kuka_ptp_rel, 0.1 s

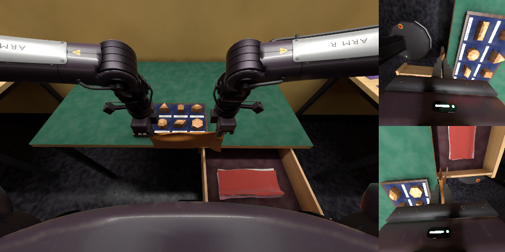R joints 122 33 -115 120 -71 20 85, 401 -112 962, 0 0 -100, -100 0 0, 9. L joints 125 39 -118 122 -71 19 81, 400 147 960, 0 0 -100, 100 1 0, 3. Torso joints 688. Base. Head 0 54. Camera 128 0 1389, 58 0 -82, 0 -100 0

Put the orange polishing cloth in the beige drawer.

R: PTP_REL {A1 0.00, A2 0.07, A3 -0.03, A4 0.02, A5 0.01, A6 -0.01, A7 -0.06}
R: GRIP(5.3)
L: PTP_REL {A1 -0.02, A2 -0.08, A3 0.03, A4 -0.03, A5 0.00, A6 0.02, A7 0.05}
L: GRIP(5.2)
SET_base({forward -1.1, left -29.9, turn_left -0.03})
